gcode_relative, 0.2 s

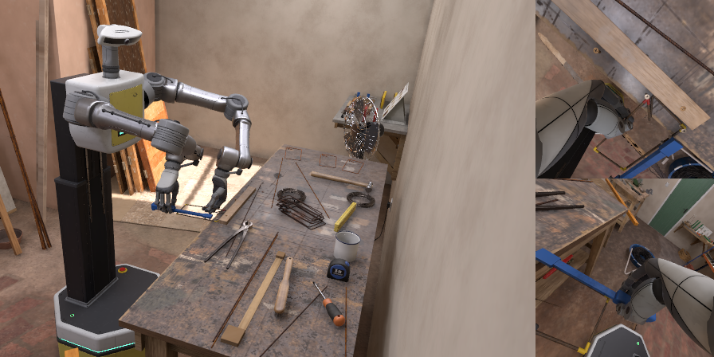R 386 -107 21, 7 6 -100, 1 -100 -6, 18, tips 17 38 132, 25 72 136, 7 73 138, -11 75 131. L 513 -21 -1, -20 -83 -52, -4 -53 85, 0, tips 18 -45 134, 25 -54 135, 6 -51 135, -11 -56 132. Base. Camera 1161 -1475 865, -25 88 -41, 95 31 9

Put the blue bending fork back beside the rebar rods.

T1 G91 G1 X0.7 Y-3.2 Z11.8 A0.0 B0.1 C1.0 S3.7
T1 M100 (thumb) -0.1 -1.3 0.5
T1 M100 (index) 0.7 2.7 1.0
T1 M100 (middle) -0.3 1.2 0.9
T2 M100 (ring) -0.1 1.2 -0.5
